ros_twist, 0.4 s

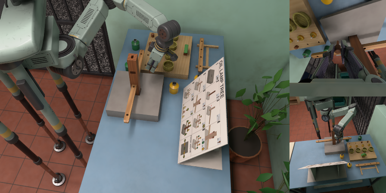R 601 0 194, -25 18 -95, -57 -82 -1, 19. Base. Camera 454 -759 1033, 8 57 -82, 98 -18 -4

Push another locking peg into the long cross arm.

twist: {linear: {x: -0.081, y: -0.169, z: 0.029}, angular: {x: 0.00, y: 0.00, z: -0.71}}
gripper: {position: 0.016}
cmd_vel: {linear: {x: 0.000, y: 0.000}, angular: {z: 0.000}}
